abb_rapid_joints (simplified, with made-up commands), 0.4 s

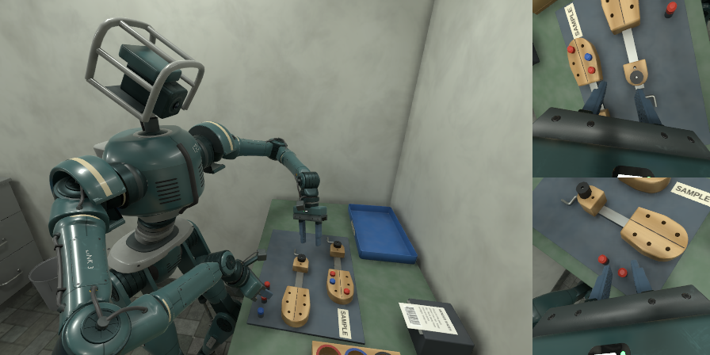R joints 70 33 -107 119 -146 44 45, 368 23 58, 29 55 -78, 88 -47 0, 34. L joints 55 67 -67 115 -101 64 -59, 434 240 114, 21 -33 -92, -94 19 -28, 50. Torso joints 407. Base. Camera 645 -484 678, -43 81 -40, 88 47 0
T_ROB_R: MoveAbsJ [70.1,32.8,-106.6,119.3,-146.0,44.4,45.1], v10, fine, tool0;
T_ROB_R: g_MoveTo 34.0;
T_ROB_L: MoveAbsJ [54.8,67.3,-67.1,115.0,-101.1,64.1,-59.5], v10, fine, tool0;
T_ROB_L: g_MoveTo 49.9;
Set_torso [406.7];
Set_base [0.0,0.0,0.0];

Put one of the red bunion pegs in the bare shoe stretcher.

T_ROB_L: MoveAbsJ [52.1,70.1,-65.5,117.2,-104.3,58.3,-42.7], v30, fine, tool0;
Set_base [-0.1,0.0,0.0];
